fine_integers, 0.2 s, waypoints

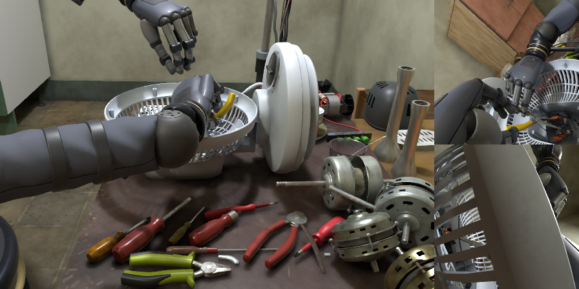R 681 32 108, 54 65 -54, -33 75 57, 6, tips 15 36 124, 24 56 126, 6 57 126, -10 43 56, -22 42 51. L 614 88 181, 34 -16 -93, -60 73 -34, 20, tips 15 -29 124, 23 -64 126, 6 -65 125, -10 -40 66, -21 -40 59. Camera 666 -646 396, 3 89 -45, 100 -2 2
68075,3216,10835,-1548,22898,9098,601,1500,3576,12436,2379,5636,12578,580,5719,12551,-1028,4261,5614,-2226,4212,5094,61432,8813,18129,-9953,26613,-3926,1984,1534,-2934,12379,2343,-6386,12558,649,-6451,12528,-1014,-4023,6603,-2134,-3954,5900

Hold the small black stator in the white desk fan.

68243,2824,10916,-1536,22891,9103,0,1921,5498,11726,2197,4661,12220,527,4770,12122,-1061,4206,5598,-2169,4168,5083,61426,8820,18136,-9953,26610,-3926,1972,1547,-2912,12383,2339,-6380,12560,685,-6458,12526,-1021,-4019,6586,-2102,-3958,5905
